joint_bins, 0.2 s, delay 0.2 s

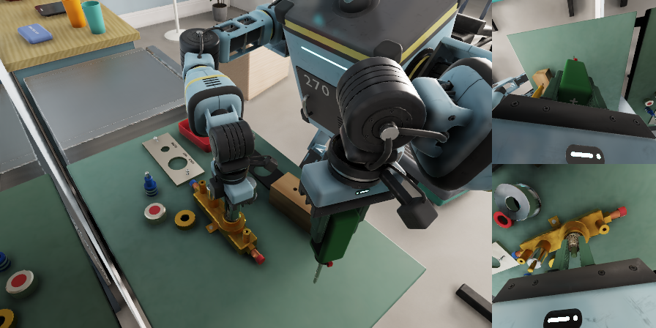R joints 114 -2 -97 72 -88 84 -95, 500 78 922, 1 0 -100, 18 98 0, 19. L joints 143 53 -100 93 109 -103 109, 499 327 1137, -1 0 -100, 93 -37 -1, 42. Torso joints 432. Base. Camera 767 456 1517, -45 -56 -69, -79 61 2

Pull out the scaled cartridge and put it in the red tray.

135 129 133 130 133 135 129 23 128 129 128 129 128 128 129 69 128 128 128 128
